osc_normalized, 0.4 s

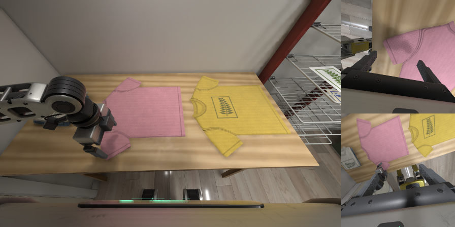R 408 45 1259, -2 -3 -100, -9 -100 3, 110. L 288 215 891, 0 0 -100, 100 2 0, 110. Base. Head 0 54. Camera 113 0 1283, 58 0 -81, 0 -100 0

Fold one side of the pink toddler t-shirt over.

[0.115, -0.189, -0.432, -0.162, 0.050, -0.426, -1.00, 0.000, 0.001, 0.004, 0.000, 0.000, 0.000, -1.00, 0.000, 0.000, 0.000, 0.000, 0.000]
